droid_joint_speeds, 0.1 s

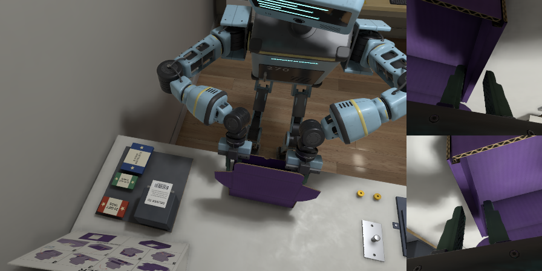R joints 122 38 -92 106 -113 77 -107, 586 -154 889, 43 3 -90, 1 100 4, 26. L joints 144 18 -121 100 -100 59 -93, 591 75 884, 45 0 -89, -3 100 -2, 26. Torso joints 350. Base. Camera 1036 -83 1812, -52 -20 -83, -24 97 -7

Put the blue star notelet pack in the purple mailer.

[0.15, 0.27, 0.24, 0.07, 0.72, 0.36, 0.13, 0.71, 0.09, 0.32, 0.29, 0.04, 0.77, 0.23, -0.36, 0.76, 0.000, 0.000, 0.000, 0.00]
